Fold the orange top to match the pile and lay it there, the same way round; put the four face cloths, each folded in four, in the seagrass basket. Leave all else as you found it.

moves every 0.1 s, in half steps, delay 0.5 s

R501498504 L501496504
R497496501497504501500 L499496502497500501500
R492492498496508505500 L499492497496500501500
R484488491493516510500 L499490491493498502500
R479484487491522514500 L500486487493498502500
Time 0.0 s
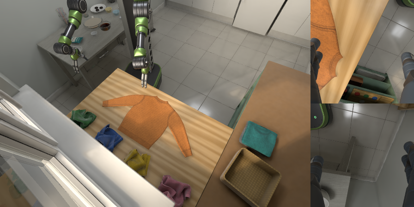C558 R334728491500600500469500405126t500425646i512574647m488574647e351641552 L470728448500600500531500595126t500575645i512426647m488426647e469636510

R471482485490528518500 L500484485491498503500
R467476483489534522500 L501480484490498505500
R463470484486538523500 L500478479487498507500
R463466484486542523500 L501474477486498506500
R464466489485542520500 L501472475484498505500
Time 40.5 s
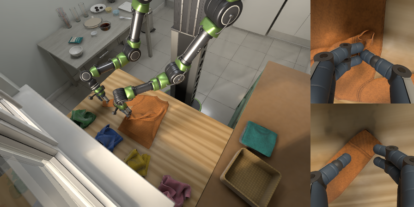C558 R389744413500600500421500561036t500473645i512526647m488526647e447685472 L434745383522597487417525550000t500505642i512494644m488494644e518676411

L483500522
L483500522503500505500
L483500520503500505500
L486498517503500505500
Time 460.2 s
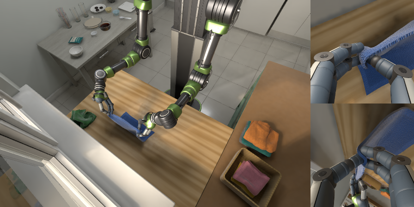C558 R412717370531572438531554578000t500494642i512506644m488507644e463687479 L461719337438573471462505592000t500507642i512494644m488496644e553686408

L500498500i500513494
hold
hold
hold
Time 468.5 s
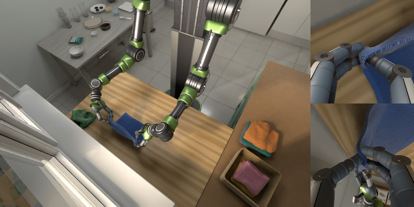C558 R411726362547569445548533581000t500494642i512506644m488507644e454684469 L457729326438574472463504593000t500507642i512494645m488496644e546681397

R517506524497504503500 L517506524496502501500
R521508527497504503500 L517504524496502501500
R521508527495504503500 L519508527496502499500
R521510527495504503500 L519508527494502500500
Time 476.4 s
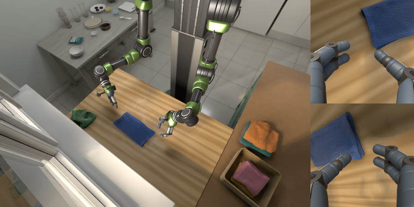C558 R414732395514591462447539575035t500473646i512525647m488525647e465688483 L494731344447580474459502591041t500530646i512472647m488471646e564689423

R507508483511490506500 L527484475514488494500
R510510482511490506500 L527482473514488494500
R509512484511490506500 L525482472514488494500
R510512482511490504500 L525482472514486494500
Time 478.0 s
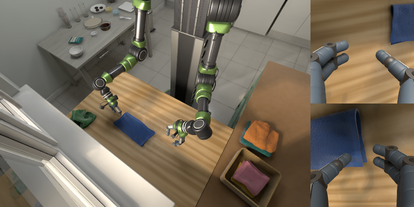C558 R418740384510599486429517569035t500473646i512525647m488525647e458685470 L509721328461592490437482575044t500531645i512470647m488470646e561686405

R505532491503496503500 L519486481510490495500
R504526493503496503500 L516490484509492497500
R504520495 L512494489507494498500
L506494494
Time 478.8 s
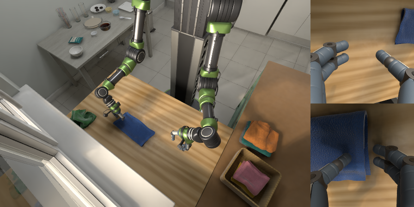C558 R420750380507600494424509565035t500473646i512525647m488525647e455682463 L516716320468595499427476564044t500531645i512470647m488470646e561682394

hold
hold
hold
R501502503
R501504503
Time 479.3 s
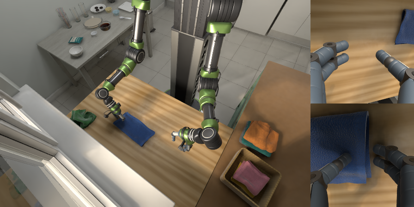C558 R420751379506600494424509564035t500473646i512525647m488525647e454682462 L517716319468595500426476563044t500531645i512470647m488470646e561682393

R501506503
R500506500
R500506500
R502506501
R501506503
hold
R501504503t500499500
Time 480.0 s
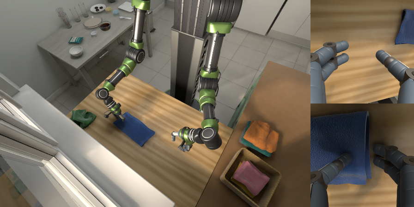C558 R420752380506600494424509564035t500473646i512525647m488525647e454682462 L517716319468595500426476563044t500531645i512470647m488470646e561682393

Rt500502499i500498499m500498499
R504504499t500506498i500495499m500495499
Rt500512497i500491498m500491498
R505502497t500518494i500487496m500487496
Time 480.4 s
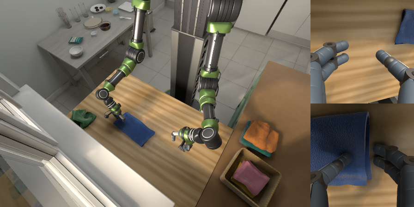C558 R420753379506600494424509564035t500474646i512525647m488525647e454682462 L517716319468595500426476563044t500531645i512470647m488470646e561682393

R504502499t500520492i500485495m500485495
R507502498t500516494i500487496m500487496
R507502498t500510497i500490498m500490498
R507502498
R505502497t500509497i500491497m500490497
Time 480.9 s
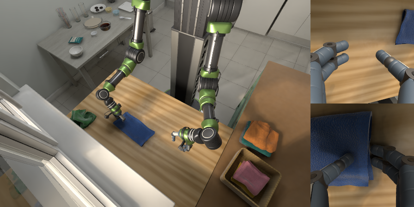C558 R421753379507600494424509564022t500480643i512520645m488520645e454682462 L517716319468595500426476563044t500531645i512470647m488470646e561682393

R505504497i500490497
R505504497t500510496m500490496
R507504498m500489496
R507504498t500510496i500489496
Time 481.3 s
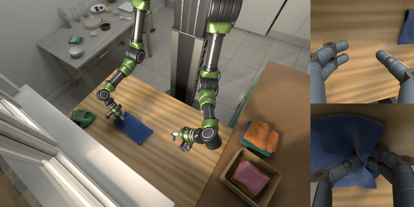C558 R422753378506600494424509564001t500492640i512511643m488511643e454682462 L517716319468595500426476563044t500531645i512470647m488470646e561682393

R507502498
R507504498t500511496
R507504498
R507504498t500511495m500488496
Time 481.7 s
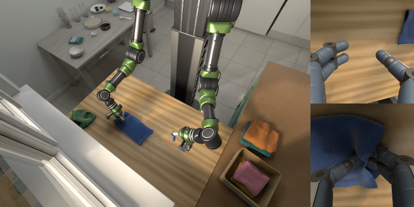C558 R422753378506600494424508564000t500493640i512510644m488510644e455682461 L517716319468595500426476563044t500531645i512470647m488470646e561682393

Rt500511495i500488496
Ri500488495
Ri500487495m500487495
Rt500512494
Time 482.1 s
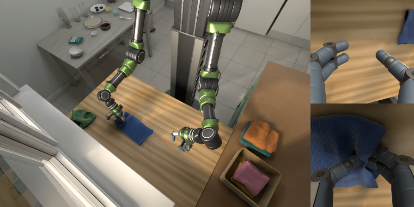C558 R423753377506600494424508565000t500493641i512510644m488510644e455682461 L517716319468595500426476563044t500531645i512470647m488470646e561682393

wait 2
R504486499503500503500
R509472497505500504500
R515460492506500506500
R516456490506500508500
R518456489508500509500
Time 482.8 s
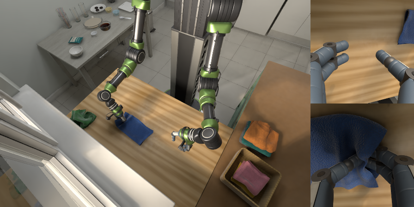C558 R424753376506600494424508565000t500493641i512510644m488510645e455682461 L517716319468595500426476563044t500531645i512470647m488470646e561682393

R521458488508498509500
R521460486508500509500
R522462484508500509500
R524464483508500509500
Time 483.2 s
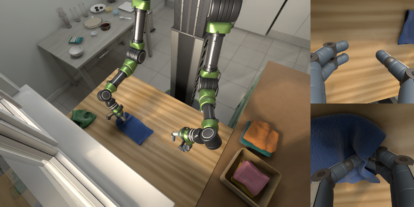C558 R425749375504600497424505565000t500493641i512510645m488509645e456682461 L517716319468595500426476563044t500531645i512470647m488470646e561682393

R527468481506500508500
R519478487505500506500
R510488495
hold
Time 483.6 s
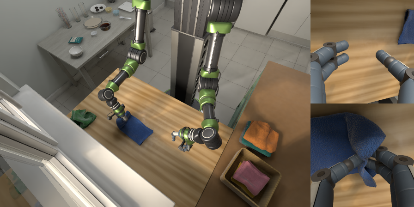C558 R428742373499600502424498565000t500493641i512510645m488509645e458682459 L517716319468595500426476563044t500531645i512470647m488470646e561682393

R501498503
hold
hold
R510488495499498504500
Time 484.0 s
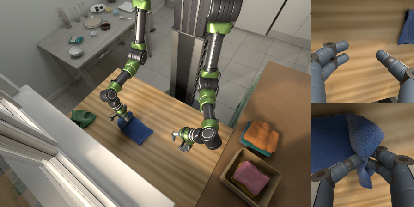C558 R432738370494600505424492565000t500493641i512510645m488509645e459681457 L517716319468595500426475563044t500531645i512470647m488470646e561682393

R519480487498498508500
R529474480496498511500
R532476477498500514500
R535480475500500515500
R535482475500498515500
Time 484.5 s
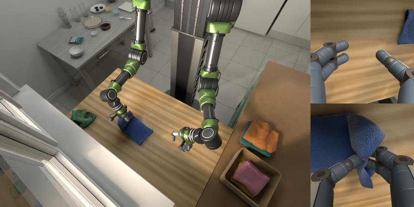C558 R432738370494600506424492565000t500493641i512510645m488509645e459681457 L517716319468595500426476563044t500531645i512470647m488470646e561682393

R535486475500498513500
R537490476500498513500
R538494474500498513500
R536496473500498515500
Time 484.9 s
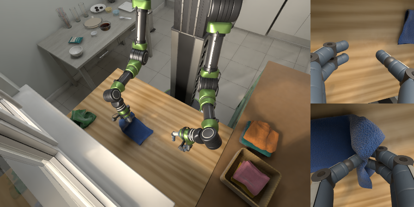C558 R436734367488599504424488564000t500493641i512510645m488509645e461681456 L517716319468595500426476563044t500531645i512470647m488470646e561682393

R536500473500498515500i500487494
R537502476500498515500
R537506476500498513500
R534510477500498513500
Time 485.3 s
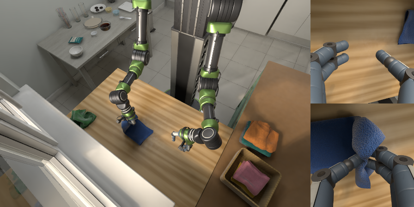C558 R442732362480598505425482563000t500494641i512510645m488509645e464681454 L517716319468595500426476563044t500531645i512470647m488470646e561682393

R532512477500498513500
R532516479500498513500
R531520480498498512500
R529524482500496513500
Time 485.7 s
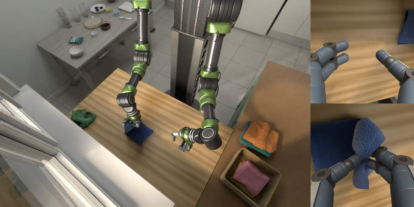C558 R448732357472596505426475562000t500494641i512510645m488509645e467680451 L517716319468595500426475563044t500531645i512470647m488470646e561682393

R527526481500496515500
R527526481500496513500
R524530484501498511500
R521532486503500509500
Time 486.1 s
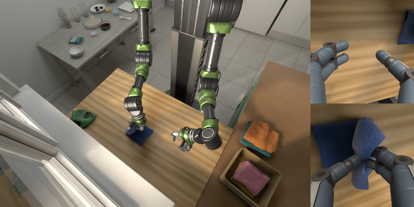C558 R453734353465594505427469561000t500494641i512510645m488509645e470678447 L517716319468595500426475563044t500531645i512470647m488470646e561682393

R519534487505500510500
R518536491506500508500
R515538492506500508500
R512536495506500508500
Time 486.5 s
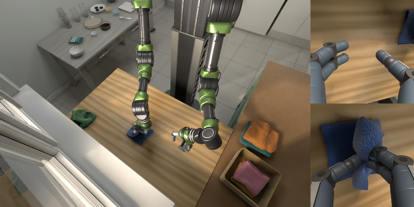C558 R458739349458591505429464560000t500494641i512510645m488509645e473677444 L517716319468595500426476563044t500531645i512470647m488470646e561682393

R508526496
hold
hold
hold
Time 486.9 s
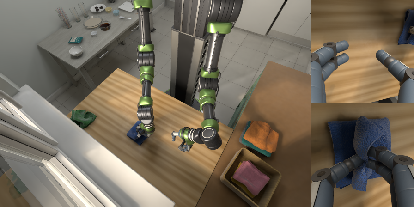C558 R461745347453588508431458559000t500494641i512510645m488509645e475674439 L517716319468595500426475563044t500531645i512470647m488470646e561682393

hold
hold
hold
R497500503
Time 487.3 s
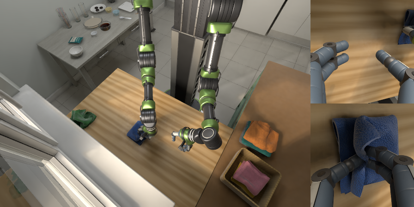C558 R462749346450586510432454558000t500494641i512510645m488509645e477670435 L517716319468595500426475563044t500531645i512470647m488470646e561682393

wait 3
R504496501496500492500
R507496498490500486500t500506498i500492497m500492497
R509494499485500481500t500496502i500501500m500501500
R507496498483500480500t500488505i500507502m500508502
R507496498483500480500t500485505i500510502m500510502
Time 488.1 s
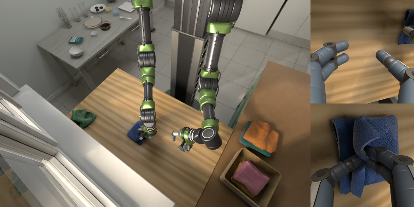C558 R462749346450586510432454558000t500494641i512510645m488509645e476670435 L517716319468595500426475563044t500531645i512470647m488470646e561682393

R508500496485500483500t500487503m500509501
R510500495486500483500i500506500m500509501
R511500493490500486500t500497500m500508500
R514498490
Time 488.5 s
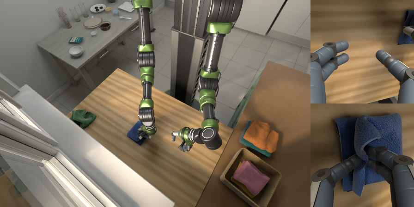C558 R463749345457590505429463560001t500492642i512511645m488510645e476672437 L517716319468595500426475563044t500531645i512470647m488470646e561682393

R516498490495500494500i500501500m500504500
R516498488495500496500
R516498488495500494500m500499500
R516496488494500494500
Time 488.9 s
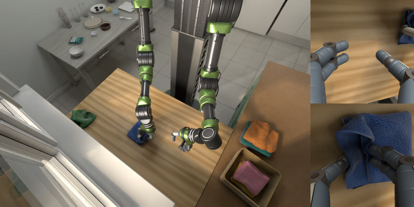C558 R465749344466594497426475563025t500478646i512520647m488521647e474675442 L517716319468595500426475563044t500531645i512470647m488470646e561682393

R516492490494500494500m500497500
R514488490m500497500
R513482492m500496500
R513478492m500496500
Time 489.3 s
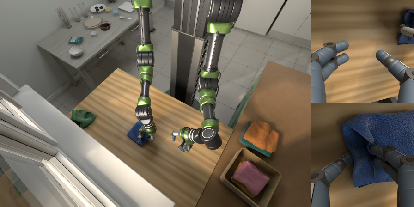C558 R467749342470595494425480563029t500478646i512521647m488526647e474675441 L517716319468595500426475563044t500531645i512470647m488470646e561682393

R510474495
R504474501501500498500m500499500
R496474507499500496500t500499500i500501500
R489474515m500501500
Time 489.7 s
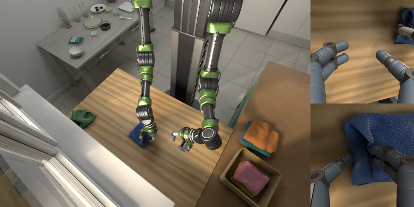C558 R470748340472596492425484564028t500478646i512521647m488524647e474675441 L517716319468595500426475563044t500531645i512470647m488470646e561682393

R483470520498500493500
R483468522496500492500
R481468521496500492500t500499500i500501500m500501500
R483468522496500492500
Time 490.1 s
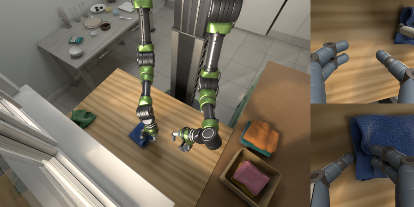C558 R471744339473596492425484564026t500478646i512521647m488521647e475674440 L517716319468595500426475563044t500531645i512470647m488470646e561682393

R483468522498500493500
R485470520498500493500
R488476517
R490484512499500496500
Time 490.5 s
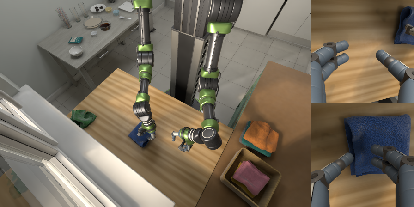C558 R469740341477597490424488564028t500477646i512522647m488522647e474676444 L517716319468595500426475563044t500531645i512470647m488470646e561682393

hold
hold
hold
hold
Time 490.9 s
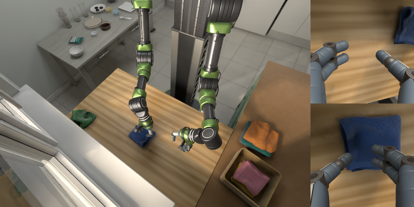C558 R467735344481597489424492564030t500476646i512523647m488523647e472679448 L517716319468595500426475563044t500531645i512470647m488470646e561682393

R491496508500502500500 L494500506
R481492515500504500500 L486500510499500497500
R468488523498508499500 L479500514
R459486531498510499500 L474500517497498495500
R449486536498512499500 L471500520497498495500
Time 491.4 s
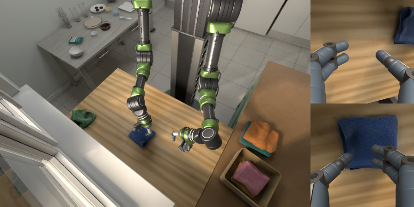C558 R466733345482598489423493564030t500476646i512523647m488523647e471679449 L517716319468595500426475563044t500531645i512470647m488470646e561682393

R441484540498514499500 L466502521498500493500
R434482544499516497500 L461502523498500493500
R428482549499518497500 L457504524499500491500
R426484550499518497500 L452506527497500491500
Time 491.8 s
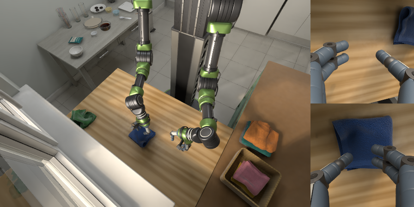C558 R462732347482598489425494566030t500476646i512523647m488523647e471680450 L515716320469595499426476563044t500531645i512470647m488470646e561682394

R424486549499518497500 L449508528497500491500
R424488549498518499500 L449508530497500491500
R424488549496518499500 L449510530497500491500
R424488547496518499500 L449510530498498493500
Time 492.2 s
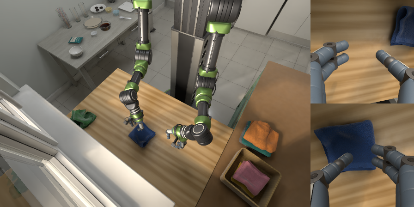C558 R453730353482598489431495572030t500476646i512523647m488523647e469682456 L509717323473596498424480562044t500531645i512470647m488470646e559683396

R424490547499518497500 L451512531498498493500
R425492546499518497500 L451512531498500493500
R425494546499518497500 L451512529497500491500
R425496546498518499500 L451514529497500491500
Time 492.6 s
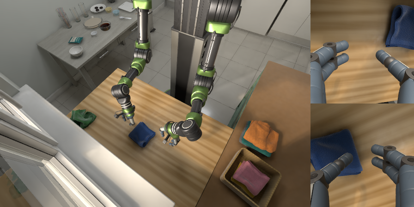C558 R440728361482598490439497579030t500476646i512523647m488523647e467684462 L501719328479598497423486563044t500531645i512470647m488470646e556683398

R425496546498518499500 L451514529497500491500
R424496543498518499500 L451514529497500491500
R424496543499518497500 L452514527497500491500
R424498543497518497500 L454516527497498491500
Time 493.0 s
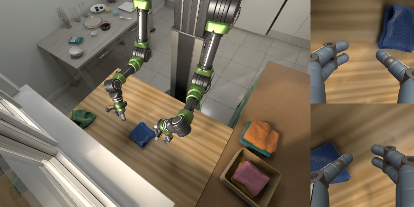C558 R427726369483598490447499585030t500476646i512523647m488523647e465685466 L493721332483598495423490562044t500531645i512470647m488470646e554684400

R424498543497518497500 L454516527499500491500
R424500541498520499500 L454518527499500491500
R424502541498520499500 L454516527499500491500
R424506541498520499500 L454518527497498491500
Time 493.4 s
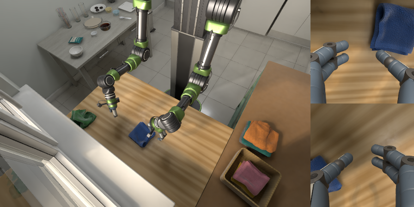C558 R415726376483598491456501590030t500476646i512523647m488523647e463686469 L485723337489599493422496563044t500531645i512470647m488470646e550684402

R422508541496520499500 L453518529497500491500
R422510541498520499500 L451518531497500491500
R422512541499520497500 L449520530497500491500
R424514541499520497500 L448522532497500491500
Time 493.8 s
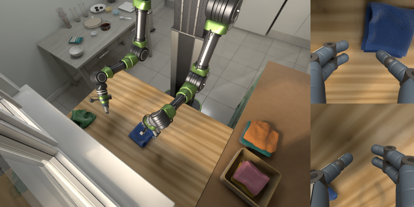C558 R402726383484598491466503594030t500476646i512523647m488523647e460685471 L477726341495600492422501562044t500531645i512470647m488470646e547683402

R425516539497520497500 L448524532497500491500
R425518539496520499500 L448524532497500491500
R423520539498518499500 L448526532497498491500
R423520539498518499500 L449526530497498491500
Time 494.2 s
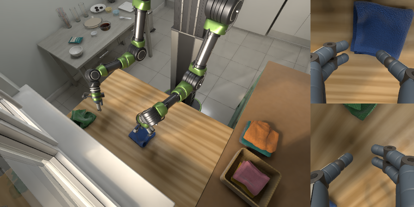C558 R389727390484598492477504597030t500476646i512523647m488523647e456685471 L469730346501600490422507562044t500531645i512470647m488470646e542682402

R423522537498518499500 L453528529497500491500
R426524535498520499500 L461530525497500491500
R431524533498518499500 L466534521497500491500
R439520529498516499500 L474534517498500493500
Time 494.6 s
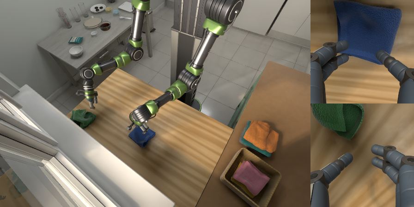C558 R376730396485598492489506599030t500476646i512523647m488523647e451684471 L460734351507599489422512562044t500531645i512470647m488470646e537680402

R448518526498514499500 L481534513498500493500
R458514520498512499500 L489532509
R467512517498510499500 L496532505499500497500
L499532502
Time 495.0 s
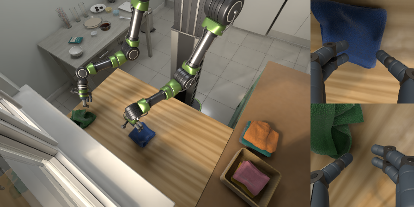C558 R363735402485599493499507600030t500476646i512523647m488523647e445682471 L452739355513598487423518561044t500531645i512470647m488470646e530678402

R492500506 L501530503
L501526503500500500500
L501522503
L502514501
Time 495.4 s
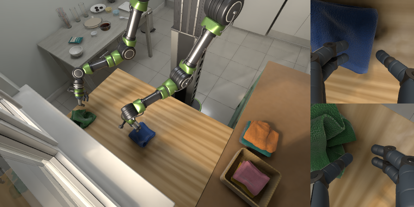C558 R354738407485599493507509599030t500476646i512523647m488523647e440679471 L449745357517598486424522561044t500531645i512470647m488470646e525675401

hold
hold
hold
hold
